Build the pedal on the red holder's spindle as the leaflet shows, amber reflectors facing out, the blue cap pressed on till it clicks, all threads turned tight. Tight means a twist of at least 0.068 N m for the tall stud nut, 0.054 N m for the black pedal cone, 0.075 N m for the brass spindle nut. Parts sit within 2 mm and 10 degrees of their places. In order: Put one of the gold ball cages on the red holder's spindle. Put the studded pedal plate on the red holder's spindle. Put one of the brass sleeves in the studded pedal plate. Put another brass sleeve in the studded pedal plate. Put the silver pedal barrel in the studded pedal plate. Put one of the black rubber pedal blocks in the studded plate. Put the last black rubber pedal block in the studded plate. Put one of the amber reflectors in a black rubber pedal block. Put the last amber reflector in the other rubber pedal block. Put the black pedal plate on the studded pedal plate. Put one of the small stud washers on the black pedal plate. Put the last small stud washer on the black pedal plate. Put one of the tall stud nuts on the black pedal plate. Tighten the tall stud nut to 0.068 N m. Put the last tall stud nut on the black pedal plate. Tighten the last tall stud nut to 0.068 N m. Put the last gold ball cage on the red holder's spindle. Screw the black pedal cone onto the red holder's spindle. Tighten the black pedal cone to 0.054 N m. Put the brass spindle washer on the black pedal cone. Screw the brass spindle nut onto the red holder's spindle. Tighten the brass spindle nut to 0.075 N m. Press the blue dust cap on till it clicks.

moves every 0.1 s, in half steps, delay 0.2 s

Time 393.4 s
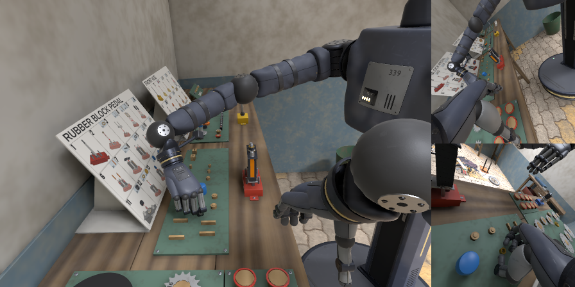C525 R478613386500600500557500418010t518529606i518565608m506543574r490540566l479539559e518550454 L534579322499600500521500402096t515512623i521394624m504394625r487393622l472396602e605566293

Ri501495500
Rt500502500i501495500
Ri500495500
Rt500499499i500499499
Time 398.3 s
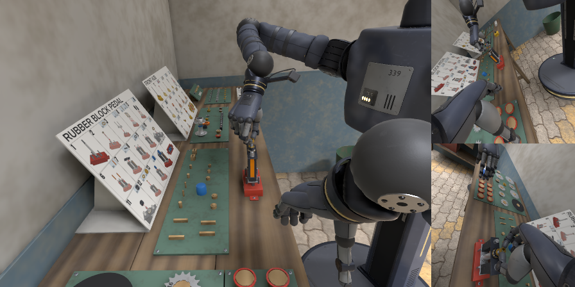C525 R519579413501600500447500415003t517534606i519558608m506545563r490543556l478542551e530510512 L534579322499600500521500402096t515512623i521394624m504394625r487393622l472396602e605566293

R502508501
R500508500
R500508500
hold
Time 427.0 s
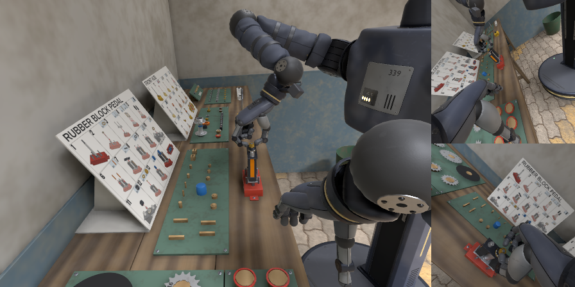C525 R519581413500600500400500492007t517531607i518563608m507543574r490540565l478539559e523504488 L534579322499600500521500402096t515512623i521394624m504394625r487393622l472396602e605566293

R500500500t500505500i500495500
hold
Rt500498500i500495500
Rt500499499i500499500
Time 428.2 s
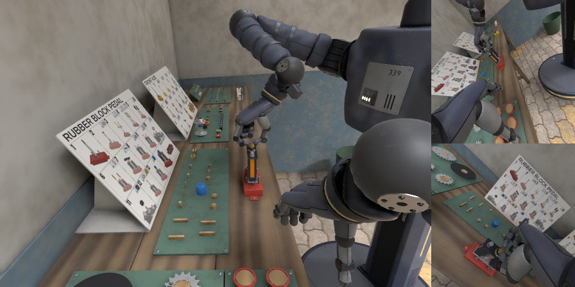C525 R519581414500600500400500497002t517534606i519558607m507543570r491540562l479539556e522504486 L534579323499600500521500402096t515512623i521394624m504394625r487393622l472396602e605566293

R503500502500552500500
R503500502500550500500m500500497r500501498l500501498
R503502502501550498500
R505502503501550498500
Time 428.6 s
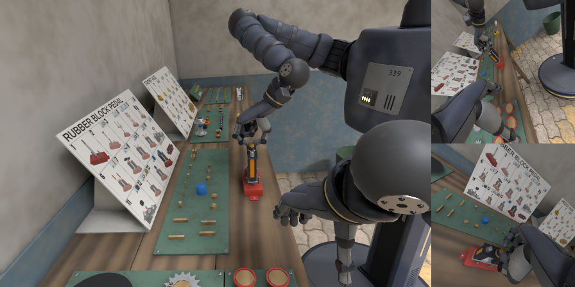C525 R519581413500600499407500538002t513534607i519558608m507543566r490540558l479540553e521504474 L534579322499600500521500402096t515512623i521394624m504394625r487393622l472396602e605566293

R504502505502534501500t508517490m500501498r500501499l500501499
R506502506502514501500t507515491i502486491m500501499
R506502506500502500500t503506497i501494497
R506502506499492497500t499500500i500501500m500499501r500499501l500499501
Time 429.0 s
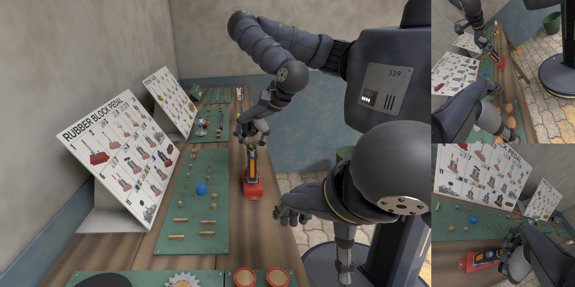C525 R519581413499600500422499563002t513534607i519558608m507544563r490541557l478541552e520505469 L534579322499600500521500402096t515512623i521394624m504394625r487393622l472396602e605566293

R503502507499464497500t499498500i500502500e503490525
R501502506500430500500t498496501i499503500
R500502504500410500500t499496500i500503500
R498500503500404500500i499504500m500500501e509500591
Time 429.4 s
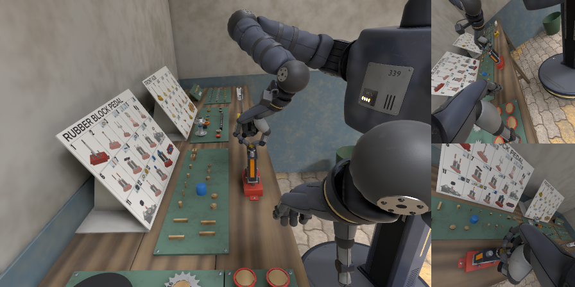C525 R519581413501600500412500548004t513533606i519559608m507543564r490541558l478541552e521504474 L534579322499600500521500402096t515512623i521394624m504394625r487393622l472396602e605566293

R497500501497404501500t503500500i499502500m500500505r500500502l500500502
R498500499497408501500t504501500m500500506r500501505l500500503
R500498500499438502500t504501500i499500499m500500506l501499503e516510569
R500498500499474502500m499500506r500500503
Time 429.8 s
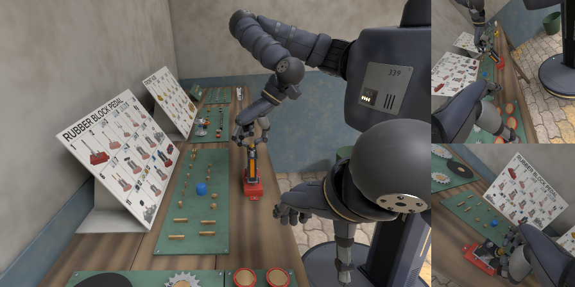C525 R519582414501600500402501480008t514530607i518563608m507543567r490540559l478541553e523506494 L534579323499600500521500402096t515512623i521394624m504394625r487393622l472396602e605566293

Rr500500502l500500502
Rr500500502l500500502
hold
R500488500r500500502l500500502
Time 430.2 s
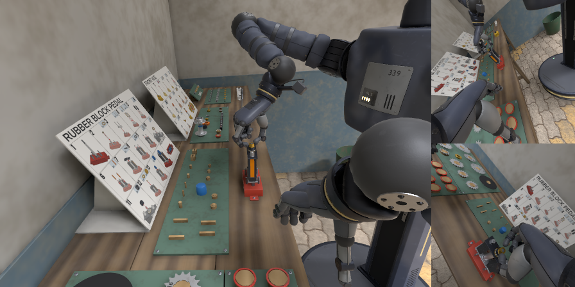C525 R519581413500600500408500462007t517531607i518563608m506543573r490541563l478540556e525506498 L534579323499600500521500402096t515512623i521394624m504394625r487393622l472396602e605566293

R497476501t501497500i500502500
R483474497500498500500t500489500i499511500r500499501
R467480493501494498500t500491500i499510500r500499501l501499501
R439494488500492500500t499492500
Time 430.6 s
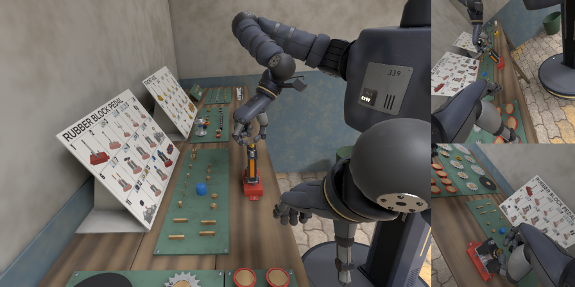C525 R518578413500600500408500461010t517529607i518565608m506543574r490541565l478540559e526505499 L534579323499600500521500402096t515512623i521394624m504394625r487393622l472396602e605566293

R418510484500490500500t499497500e494514501
R412532483500486500500e488522493
R417552481500486500500e482534487
R425568484499486502500e480544483
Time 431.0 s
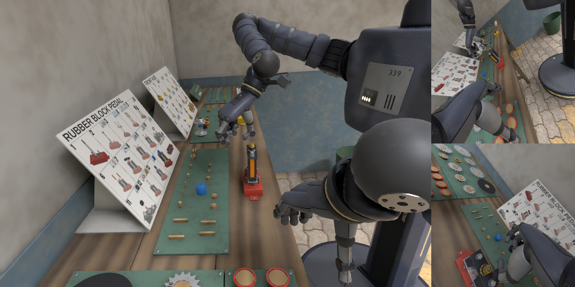C525 R507577411500600500410500456023t517520607i517574608m506543574r490540566l479539560e525506500 L534579323499600500521500402096t515512623i521394624m504394625r487393622l472396602e605566293

R432576488499486502500e479550480
R439574488499488502500e482542479
R447570490499490502500
R465554492499492502500
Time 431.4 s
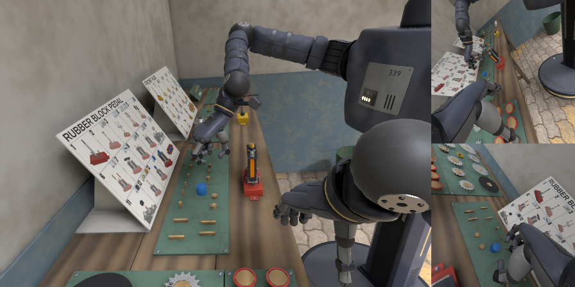C525 R488593407500600501416501446024t516520607i517574608m506543574r490540566l479539560e520517494 L534579322499600500521500402096t515512623i521394624m504394625r487393622l472396602e605566293

R483538497
R496520500
hold
hold
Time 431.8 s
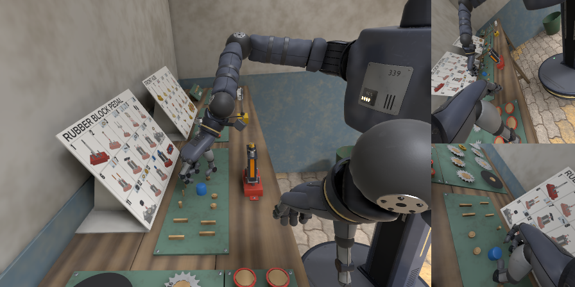C525 R481603406500600500418500442024t516520607i517574608m506543574r490540566l479539560e519522492 L534579322499600500521500402096t515512623i521394624m504394625r487393622l472396602e605566293

R500500500
hold
hold
R500510500
R500518500
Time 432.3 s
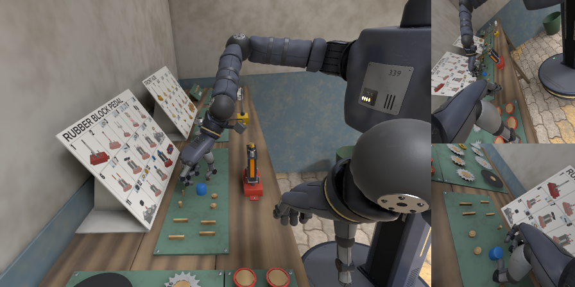C525 R481604406500600500418500442024t516520607i517574608m506543574r490540566l479539560e518522492 L534579322499600500521500402096t515512623i521394624m504394625r487393622l472396602e605566293

R500524500
R500526500
R500522500
R500514500
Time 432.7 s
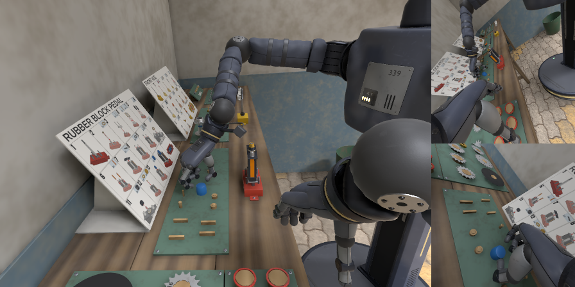C525 R481607406500600500418500442024t516520607i517574608m506543574r490540566l479539560e518525492 L534579322499600500521500402096t515512623i521394624m504394625r487393622l472396602e605566293

R503508499
hold
R500500500
Rt500505500i500496500
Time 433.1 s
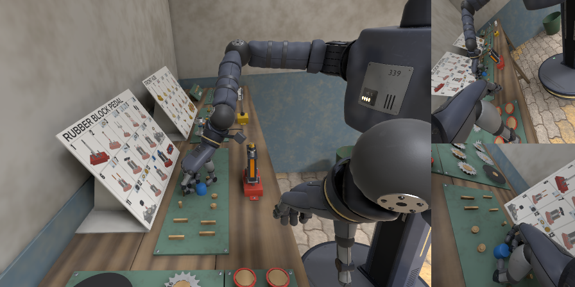C525 R481611406500600500418500442024t516520607i517574608m506543574r490540566l479539560e518527491 L534579323499600500521500402096t515512623i521394624m504394625r487393622l472396602e605566293

Rt501505500i501495500
Rt501505500i501495500
Ri501495500
Rt500502500i500495500
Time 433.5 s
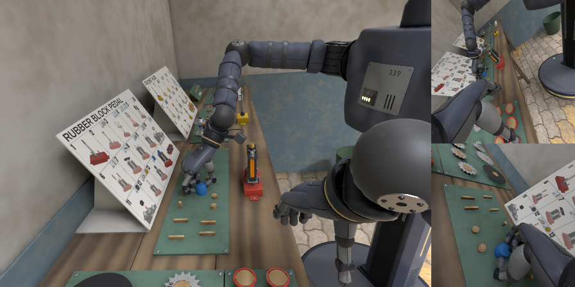C525 R481611406500600500418500442018t517524607i517570608m506543574r490540566l479539560e518527491 L534579322499600500521500402096t515512623i521394624m504394625r487393622l472396602e605566293

Rt500499500i499500500
Rt500504498i501494497m500500499r500500499l500500499
Rt501512495i502488494m501500497r500500497l500500497
Rt502518493i504483491l501500497
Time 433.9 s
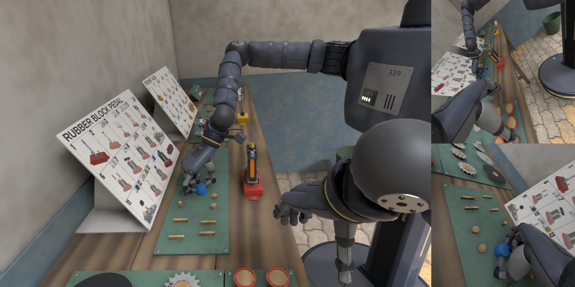C525 R481611406500600500418500442016t517524607i517567608m506543574r490540566l479539559e518527491 L534579322499600500521500402096t515512623i521394624m504394625r487393622l472396602e605566293

Ri503484492m500500497r500500497
Rt502519492i503482491m500500497r500500497l501501498
Rm500500497l500500498
Rm500500497r500500497l500500498
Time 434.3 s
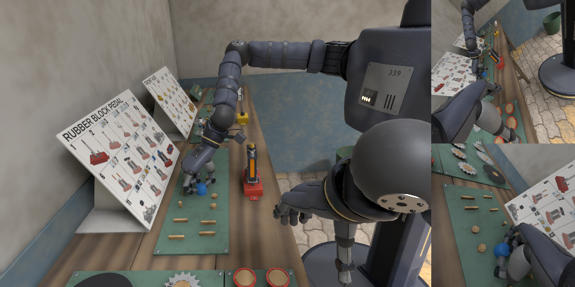C525 R481611406500600500418500442013t517526606i519566607m506543570r490540563l479539556e518527491 L534579322499600500521500402096t515512623i521394624m504394625r487393622l472396602e605566293

R500498500i502481490m500500497r500500497l500500498
R500492500
R500484500m500500497r500501497l500501498
R502478501e503478499
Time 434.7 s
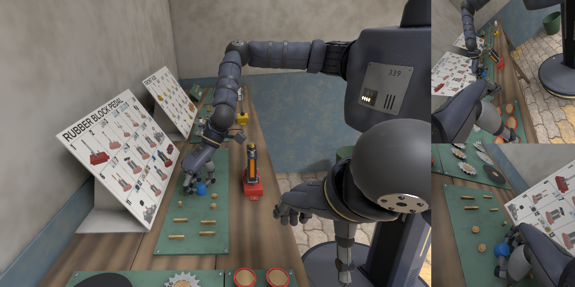C525 R481610406500600500418500442013t517527607i518566608m506543566r491540559l479540553e518527491 L534579322499600500521500402096t515512623i521394624m504394625r487393622l472396602e605566293

R504476500e503476502
R511472502500502500500m500501498r499501499l500501499
R518466504501506498500
R535450508501510498500
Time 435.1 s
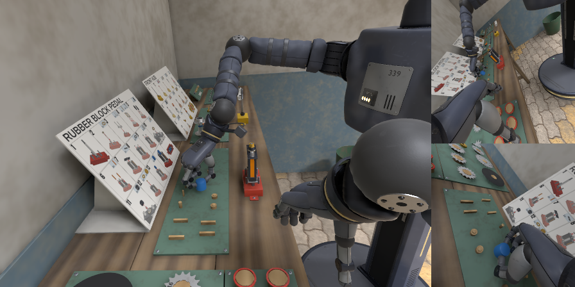C525 R482605406500600500418500443013t517527607i518566608m506543564r490541557l479541552e518523492 L534579322499600500521500402096t515512623i521394624m504394625r487393622l472396602e605566293

R550436510500512500500m500501500r500502499l500501499
R563428513500516500500
R568422516500518500500e518452516
R570422516501518498500e519446514
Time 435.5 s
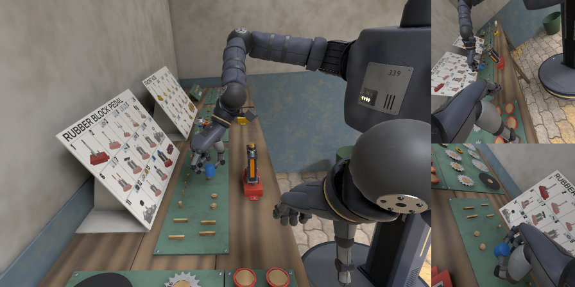C525 R490594408500600500414500449014t517527607i518566608m506545563r490542556l478542551e520518495 L534579322499600500521500402096t515512623i521394624m504394625r487393622l472396602e605566293

R573426515501518498500e520450510
R575438516501516498500e518456504
R573452515501514498500
R563476513501512498500
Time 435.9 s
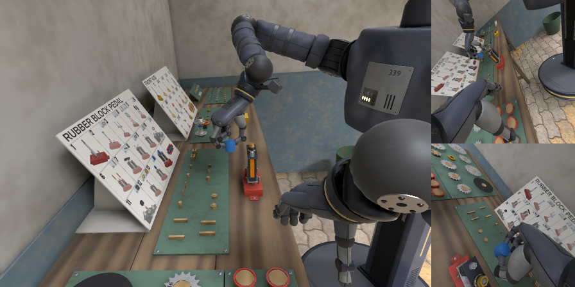C525 R506578411500600499408500461014t517527607i518566608m506545563r490543556l478542551e524508499 L534579322499600500521500402096t515512623i521394624m504394625r487393622l472396602e605566293

R549498512502510501500
R529514506
R512518500501502498500
R504512500
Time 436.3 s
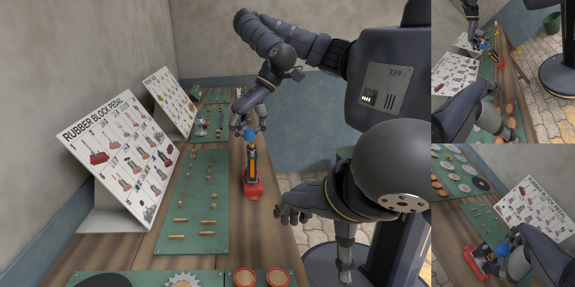C525 R519574414499600500405499469014t517527607i518566608m506545563r490543556l478542551e526503498 L534579322499600500521500402096t515512623i521394624m504394625r487393622l472396602e605566293

R502504501
hold
hold
hold
hold
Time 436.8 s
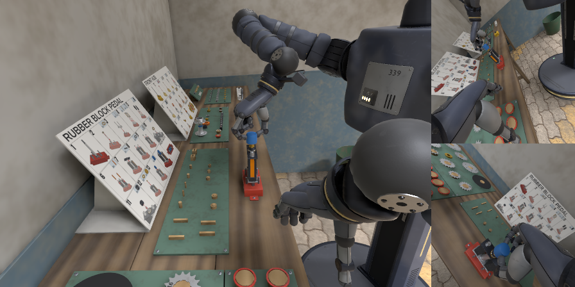C525 R519576414500600500405500470014t517527607i518566608m506545563r490543556l478542551e525503497 L534579322499600500521500402096t515512623i521394624m504394625r487393622l472396602e605566293

hold
R500500500
R500502500
R500508500
R500512500
R500516500
R500518500e496504495
R502518501e496506495
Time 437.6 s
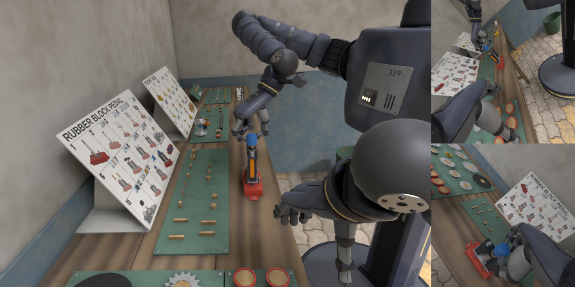C525 R519578414500600500405500469014t517527607i518566608m506545563r490543556l478542551e525505496 L534579322499600500521500402096t515512623i521394624m504394625r487393622l472396602e605566293

R502514501e497506498
R500512500e497504498
R500508500
R500508500
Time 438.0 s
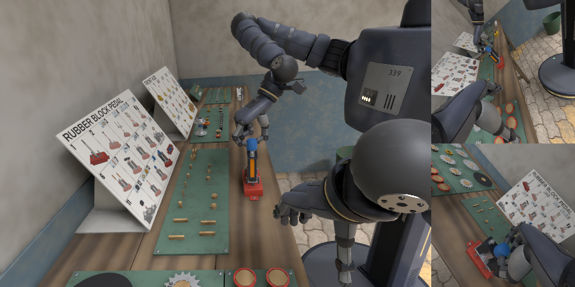C525 R519581414500600500405500469014t517527607i518566608m506545563r490543556l478542551e524506496 L534579322499600500521500402096t515512623i521394624m504394625r487393622l472396602e605566293

R500510500
R500514500
R500518500
R499522502
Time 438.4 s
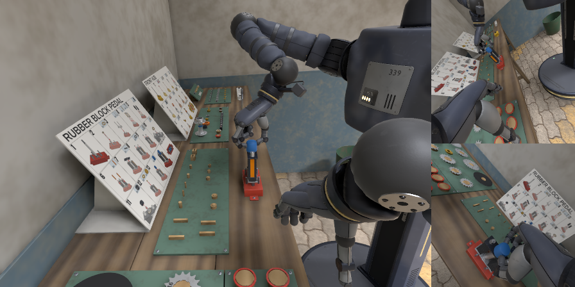C525 R519582414500600500405500469014t517527606i518566608m506545563r490543556l478542551e523506495 L534579323499600500521500402096t515512623i521394624m504394625r487393622l472396602e605566293

R499526502
hold
R500518500
R500510500
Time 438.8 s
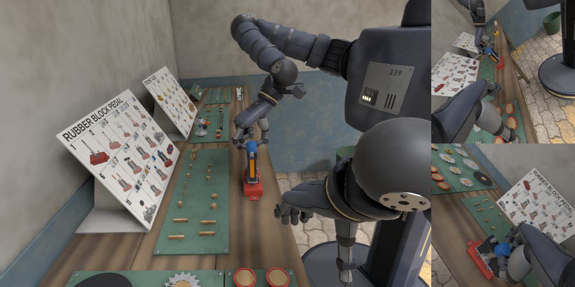C525 R519583414499600500405499470014t517527605i517566607m506545563r490543556l478542551e523507495 L534579323499600500521500402096t515512623i521394624m504394625r487393622l472396602e605566293

R500500500501498498500
R498494499501490498500
R498492499500484500500
R500492500
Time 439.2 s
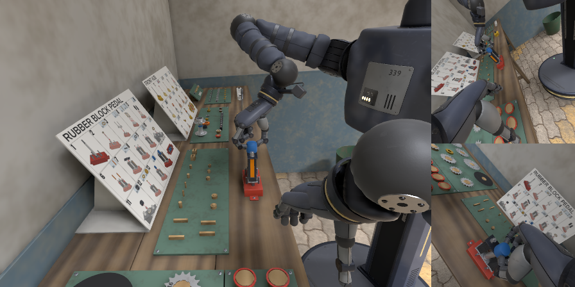C525 R519583414500600500405500468014t517527606i517566608m506545563r490543556l478542551e523507496 L534579322499600500521500402096t515512623i521394624m504394625r487393622l472396602e605566293

hold
R501492498500498500500
hold
hold
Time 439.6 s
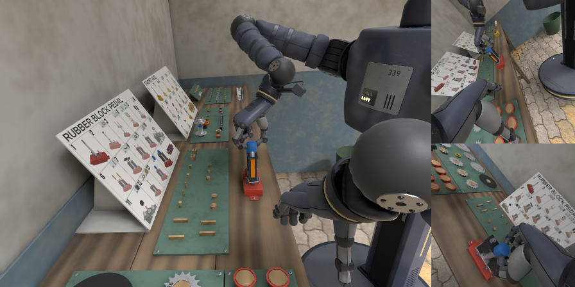C525 R519583414500600500407500462014t518526607i517566608m506545563r490543556l478542551e524507498 L534579322499600500521500402096t515512623i521394624m504394625r487393622l472396602e605566293

R502500501
hold
hold
hold
Rt501517493i503484491
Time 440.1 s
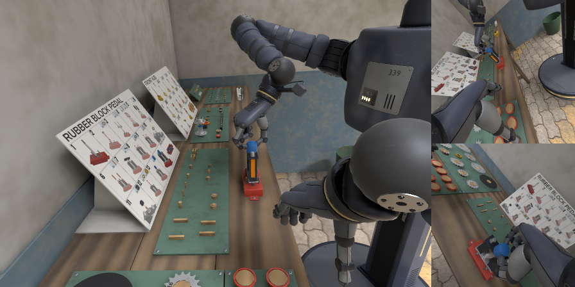C525 R519583414500600500408500462014t518526607i517565608m506545563r490543556l478542551e524508498 L534579322499600500521500402096t515512623i521394624m504394625r487393622l472396602e605566293

Rt500507497i501493497
Rt500499500i500501500
Rt500498500i500502500
Rt500496501i500503500
Rt500495501i500503500
Rt499494500i499506500m500499504r500499504l500498503
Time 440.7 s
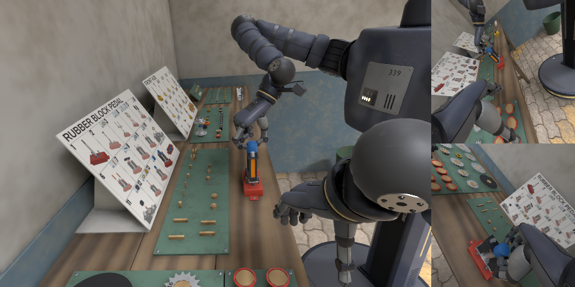C525 R519583414500600500408500462017t517524607i517568609m506545563r490543556l478542551e524508498 L534579323499600500521500402096t515512623i521394624m504394625r487393622l472396602e605566293

Rt499498498i499505499m500500506l500499503
Rm500500506r500498507l501498506
Ri500500499m500500506l500500504
Rt500501500m500499505r500500503l500500503
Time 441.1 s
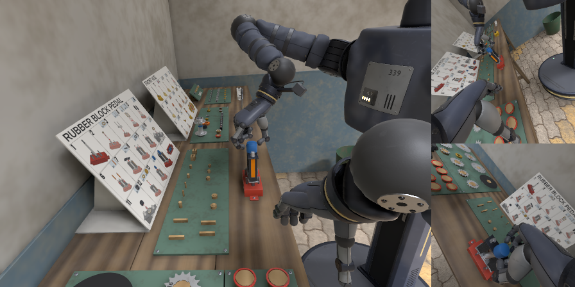C525 R519583414500600500408500462024t517520607i516573608m506544567r490542559l478541553e524508498 L534579322499600500521500402096t515512623i521394624m504394625r487393622l472396602e605566293

Rm500499504r500500502l500500502
Rr500500502
Rm500500501
Rr500500502l500500501
Rr500499501
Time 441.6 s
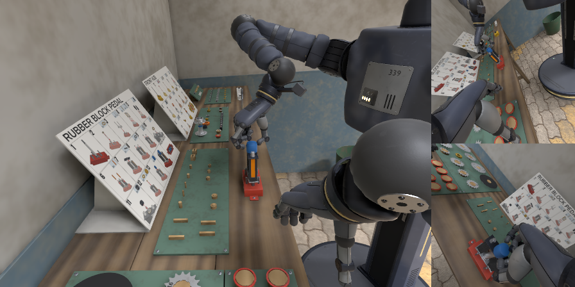C525 R519583414500600500408500462022t516521606i517573607m506544574r490541565l478540558e524508498 L534579322499600500521500402096t515512623i521394624m504394625r487393622l472396602e605566293

Re495520504
Rl501499501e491542511
R500500500e489556510
Re489562514
Re491564511
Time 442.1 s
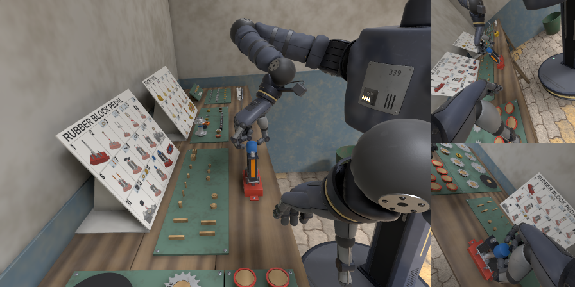C525 R519583414500600500408500462022t516521606i517573607m506544574r490540566l478539559e522515500 L534579322499600500521500402096t515512623i521394624m504394625r487393622l472396602e605566293

Re493562507
Re495558504
hold
hold
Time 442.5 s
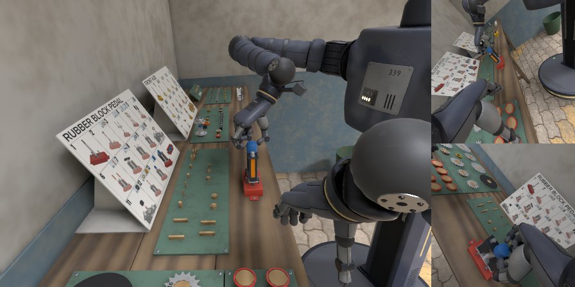C525 R519583414500600500408500462022t516521606i517573607m506544574r490540566l479539560e521528502 L534579323499600500521500402096t515512623i521394624m504394625r487393622l472396602e605565293

hold
R500484500
R499470502
R499462506
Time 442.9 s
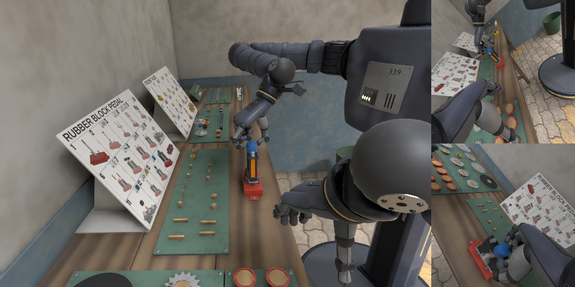C525 R519582414500600500408500462022t516521606i517573607m506544574r490540566l479539560e521529502 L534579322499600500521500402096t515512623i521394624m504394625r487393622l472396602e605565293

R497462517500498500500
R493468541500492500500
R490476565500488500500
R487478584498486499500
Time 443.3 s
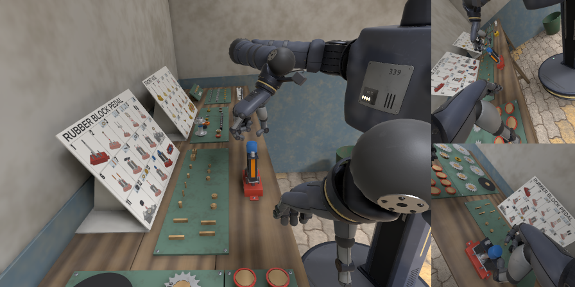C525 R519575415500600500408500461022t516521606i517573607m506544574r490540566l479539560e522526504 L534579322499600500521500402096t515512623i521394624m504394625r487393622l472396602e605565293

R484478594498486499500
R484480589497486501500
R487482577497486501500
R491488556500490500500
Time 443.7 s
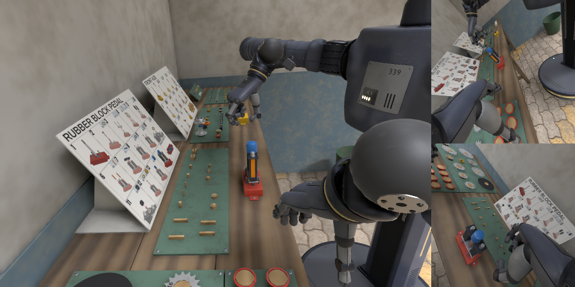C525 R515570435500600499413500451022t516521606i517573607m506544574r490540566l479539560e540528531 L534579323499600500521500402096t515512623i521394624m504394625r487393622l472396602e605565293

R493492533500494500500
R496496514
hold
R500500500
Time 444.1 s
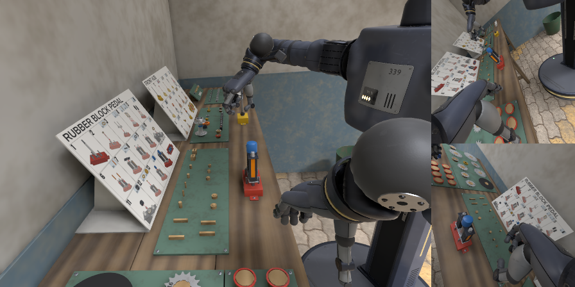C525 R514567445500600498416499446022t516521606i517573607m506544574r490540566l479539560e549530539 L534579323499600500521500402096t515512623i521394624m504394625r487393622l472396602e605565293

hold
hold
hold
hold
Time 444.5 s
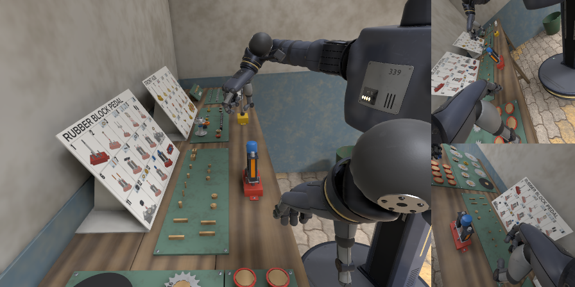C525 R514567446500600498416499445022t516521606i517573607m506544574r490540566l479539560e550530539 L534579322499600500521500402096t515512623i521394624m504394625r487393622l472396602e605565293

hold
hold
hold
hold
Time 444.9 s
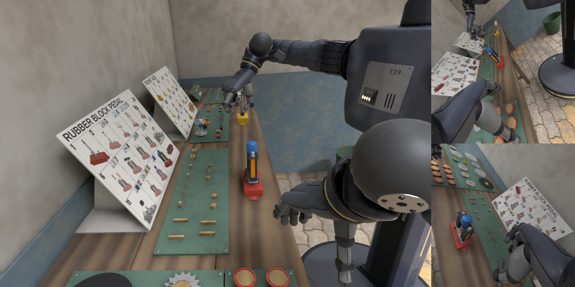C525 R514567446500600498416499446022t516521606i517573607m506544574r490540566l479539560e550530539 L534579322499600500521500402096t515512623i521394624m504394625r487393622l472396602e605565293

done
